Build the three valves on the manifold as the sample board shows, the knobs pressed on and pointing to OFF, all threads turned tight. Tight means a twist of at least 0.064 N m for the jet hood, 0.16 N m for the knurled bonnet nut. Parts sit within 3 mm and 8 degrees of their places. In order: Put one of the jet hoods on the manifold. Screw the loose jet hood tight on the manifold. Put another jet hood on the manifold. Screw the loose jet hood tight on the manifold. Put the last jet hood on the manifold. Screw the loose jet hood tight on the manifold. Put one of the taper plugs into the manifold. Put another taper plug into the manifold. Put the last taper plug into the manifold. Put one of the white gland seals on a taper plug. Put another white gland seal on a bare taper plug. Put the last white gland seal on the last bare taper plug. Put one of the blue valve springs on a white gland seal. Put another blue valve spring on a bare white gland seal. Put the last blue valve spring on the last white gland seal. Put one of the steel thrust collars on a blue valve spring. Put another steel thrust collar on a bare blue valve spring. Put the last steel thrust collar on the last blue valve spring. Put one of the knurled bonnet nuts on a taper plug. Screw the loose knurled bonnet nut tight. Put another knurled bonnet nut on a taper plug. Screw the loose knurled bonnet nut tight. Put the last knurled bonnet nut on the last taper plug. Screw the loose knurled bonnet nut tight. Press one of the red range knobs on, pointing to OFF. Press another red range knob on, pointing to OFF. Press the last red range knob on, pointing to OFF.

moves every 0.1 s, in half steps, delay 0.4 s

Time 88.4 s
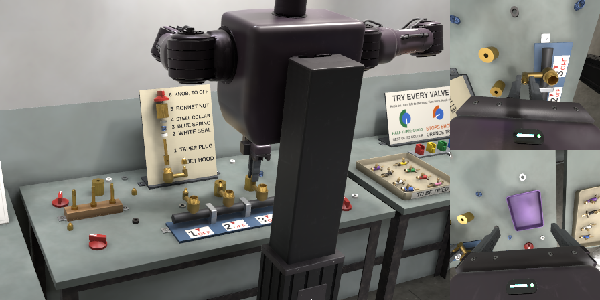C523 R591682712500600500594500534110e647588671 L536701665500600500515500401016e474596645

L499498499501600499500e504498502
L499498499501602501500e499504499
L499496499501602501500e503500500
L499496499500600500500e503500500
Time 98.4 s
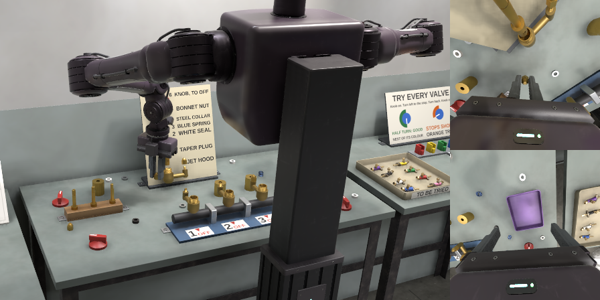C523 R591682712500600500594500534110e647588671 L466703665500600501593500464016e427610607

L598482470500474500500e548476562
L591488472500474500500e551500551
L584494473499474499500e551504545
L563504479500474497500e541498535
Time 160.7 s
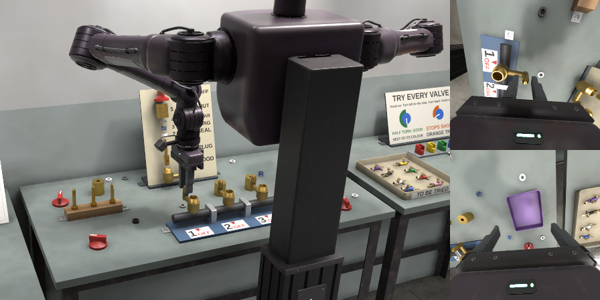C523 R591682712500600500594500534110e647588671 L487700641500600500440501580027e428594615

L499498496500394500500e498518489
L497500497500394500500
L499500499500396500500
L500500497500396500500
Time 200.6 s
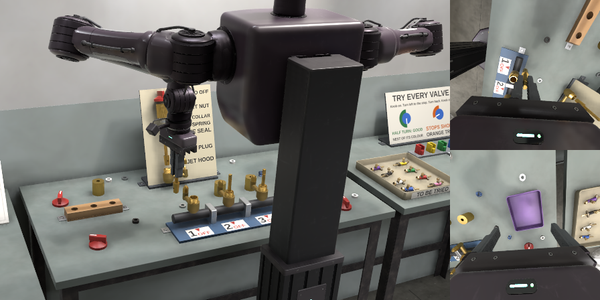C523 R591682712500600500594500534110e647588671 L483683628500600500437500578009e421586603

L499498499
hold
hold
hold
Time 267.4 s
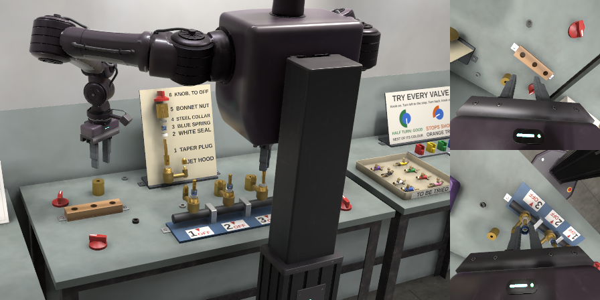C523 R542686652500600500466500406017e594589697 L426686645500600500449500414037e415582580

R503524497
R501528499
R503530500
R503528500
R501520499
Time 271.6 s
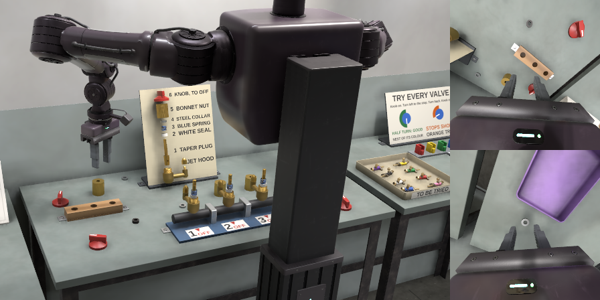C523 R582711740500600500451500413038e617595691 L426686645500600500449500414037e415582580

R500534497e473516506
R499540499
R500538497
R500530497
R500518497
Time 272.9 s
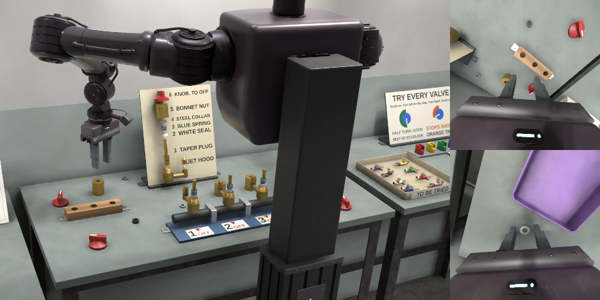C523 R582722740500600500450500413038e611601692 L426686645500600500449500414037e415582580

hold
hold
hold
R500476494500500500495
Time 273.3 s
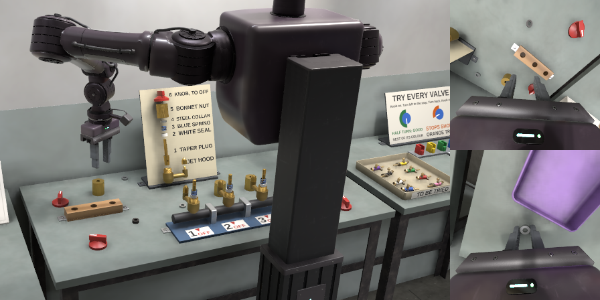C523 R582722740500600500450500413020e611601692 L426686645500600500449500414037e415582580

R496454487
R490436471
R482428454
R474430437
R468438425e533468488
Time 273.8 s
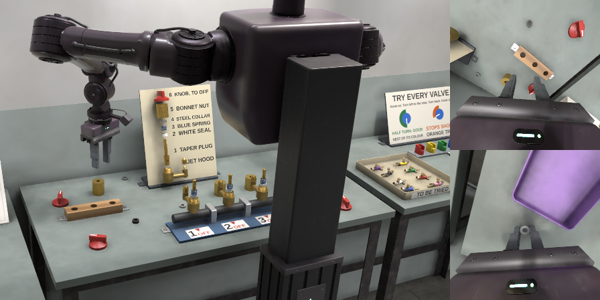C523 R581719740500600500450500414020e612600692 L426686645500600500449500414037e415582580

R466446417e526474489
R463454414e519482491
R460460411e511486495
R460466408e500492500
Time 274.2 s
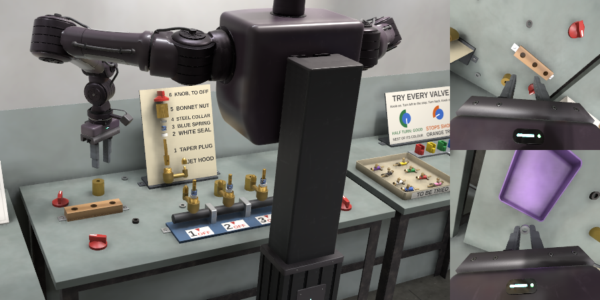C523 R577704729500600500450500414020e622592690 L426686645500600500449500414037e415582580

R462468410e497494503
R460470408e486494508
R460474405
R459476407
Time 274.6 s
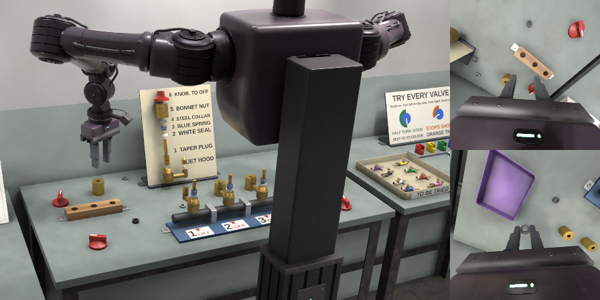C523 R568694710500600500450500414020e628587687 L426686645500600500449500414037e415582580

R459480407
R460482405
R459484404
R459486407e424504527
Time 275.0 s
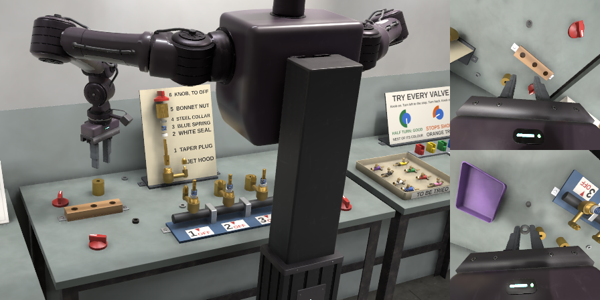C523 R559688690500600500450500414020e626586688 L426686645500600500449500414037e415582580

R463488411e417502523
R467492421
R475498438
R484502457
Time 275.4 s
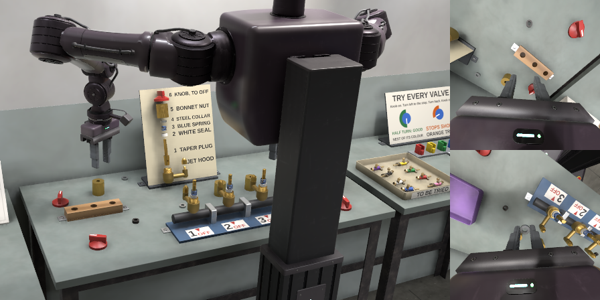C523 R550684669500600500450500414020e616587693 L426686645500600500449500414037e415582580

R494502479
hold
hold
hold
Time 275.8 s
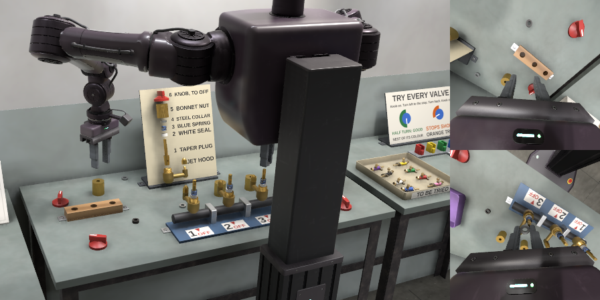C523 R543683654500600500450500414020e598589696 L426686645500600500449500414037e415582580

R501502499
R500506500
R503508500
R503510500
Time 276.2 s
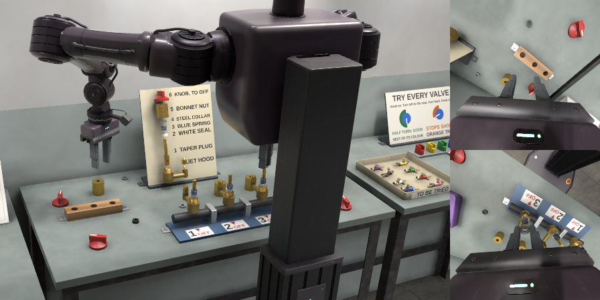C523 R542684652500600500450500414020e595590697 L426686645500600500449500414037e415582580

R503510500
R503508497
hold
hold
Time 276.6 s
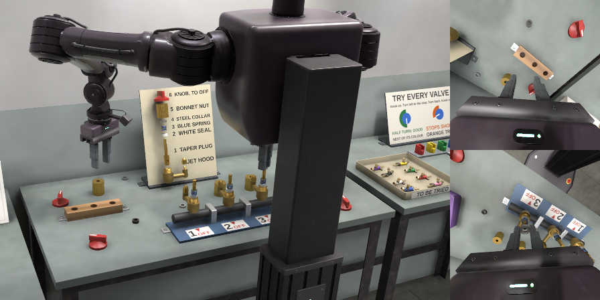C523 R542685652500600500450500414020e595590697 L426686645500600500449500414037e415582580

hold
R504506499
R503516497
R503522497
R503524500
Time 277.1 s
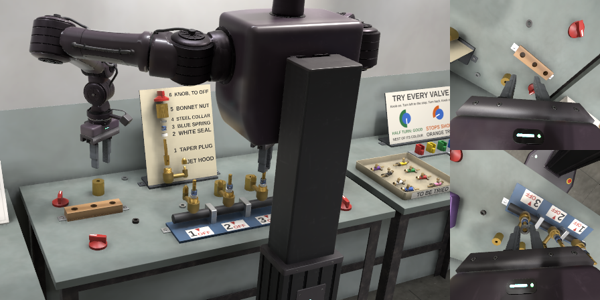C523 R542687652500600500450500414020e595592696 L426686645500600500449500414037e415582580

R503522500
R503516500501498501513
R501506499
R501500499500500500500
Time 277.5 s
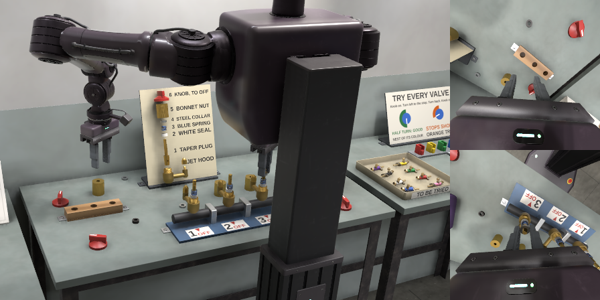C523 R542690652500600500450500414020e595594696 L426686645500600500449500414037e415582580

hold
hold
hold
hold
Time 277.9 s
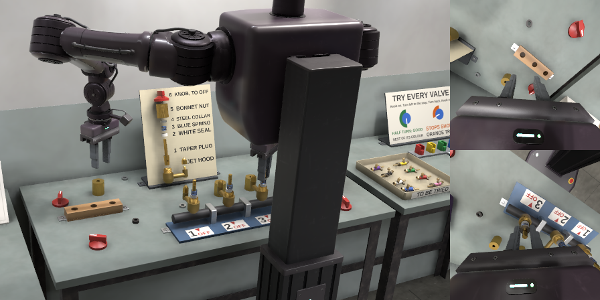C523 R542693652500600500450500413020e595596696 L426686645500600500449500414037e415582580

hold
R504478502500484500521
R508456509500468500500
R520442527500462500500e538446500
R534440551500462500500
R547456571500462500500
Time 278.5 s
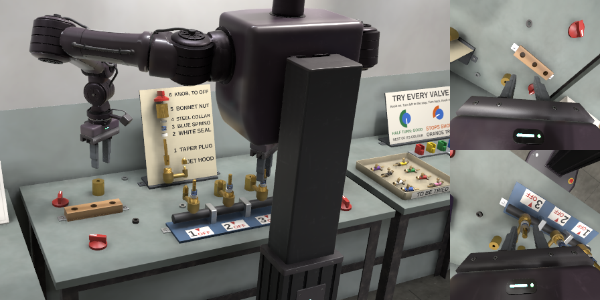C523 R542693652500600500452500412033e594596696 L426686645500600500449500414037e415582580

R554478584500462500500
R557498589500462500500
R557512589500462500500
R553520582501462499500e556498472
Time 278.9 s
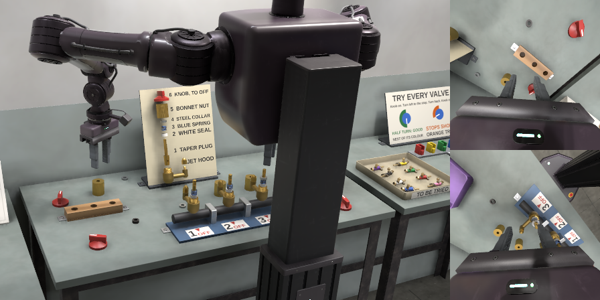C523 R547681661500600500479500402054e603586696 L426686645500600500449500414037e415582580

R545524571501462499500e535496481
R532522555500460500500
R522520535501464501500
R511512514503478500500
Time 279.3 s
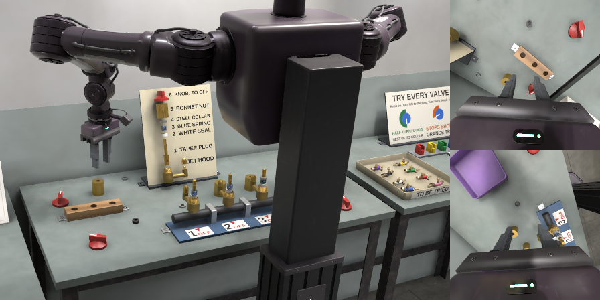C523 R559681680500600499507499400054e625583688 L426686645500600500449500414037e415582580

hold
hold
R500498497500500500500
hold
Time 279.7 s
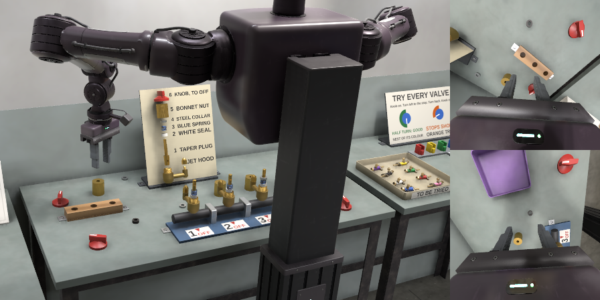C523 R565686691500600500533500406054e631583685 L426686645500600500449500414037e415582580

L504498499
L521496502499500499500
L542496504497500497500
L566506509497500497500
L583518512497500497500
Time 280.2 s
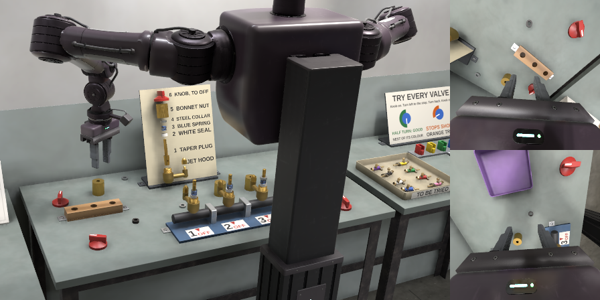C523 R565686691500600500534500406054e631583685 L426686645500600500449500414037e415582580

L596528514499500496500
L600534516499500496500
L600538516499500496500e523520574
L599540514499500496500e529526574
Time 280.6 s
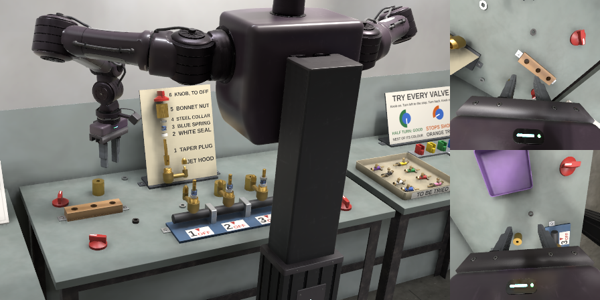C523 R565686691500600500534500406054e631583685 L434687646502600499450500414037e415582584

L596540514499500496500e533534570
L594542513497500494500
L587546511
L575544509499500496500
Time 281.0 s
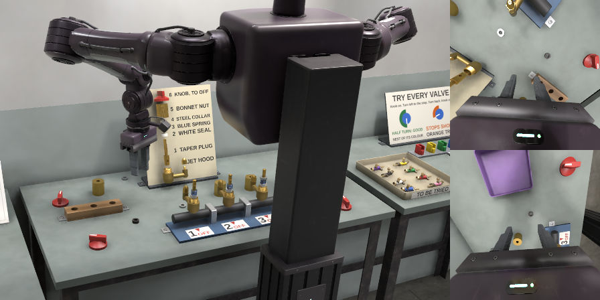C523 R565686691500600500534500406054e631583685 L456694650505600497450500414037e419587598

L554538507499500496500
L534530504499500496500
R500498497 L514516500
hold
